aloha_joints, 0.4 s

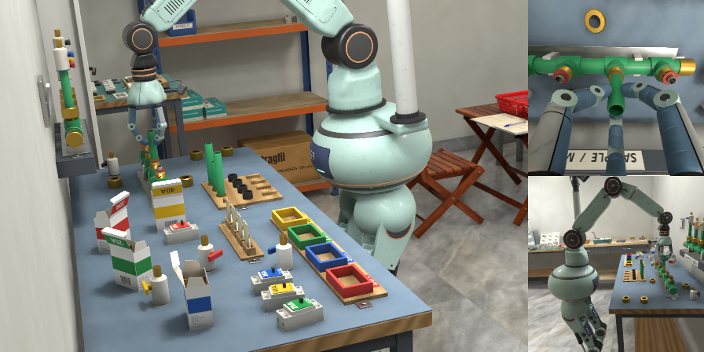R joints -4 34 90 0 51 -56, 548 42 149, 0 0 -100, 48 88 0, 14, tips 0 -15 146, 13 8 146, -14 8 146. Torso joints 319. Base. Camera 714 1767 574, -24 -92 -30, -96 27 -8
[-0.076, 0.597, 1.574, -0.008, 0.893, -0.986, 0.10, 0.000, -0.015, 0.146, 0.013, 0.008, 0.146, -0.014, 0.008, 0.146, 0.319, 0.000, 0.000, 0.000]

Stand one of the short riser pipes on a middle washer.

[-0.076, 0.598, 1.574, -0.008, 0.893, -0.986, 0.14, 0.000, -0.018, 0.147, 0.016, 0.009, 0.146, -0.017, 0.010, 0.146, 0.319, 0.000, 0.000, 0.000]
